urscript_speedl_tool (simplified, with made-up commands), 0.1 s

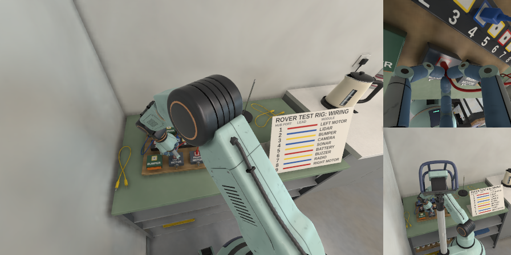R -81 629 412, 32 94 7, 94 -33 12, 6, tips 0 -13 135, 10 3 132, -9 3 132. Base. Camera 1554, 0 73 68, 100 0 0

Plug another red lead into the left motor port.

speedl(in_tool([-0.001, 0.003, -0.007, 0.00, 0.00, 0.00]), a=5)
rq_move(192)
set_thumb([0.000, 0.000, -0.014])
set_index([0.024, 0.012, 0.007])
set_middle([-0.013, 0.012, 0.006])
set_base([0.000, 0.000, 0.00])
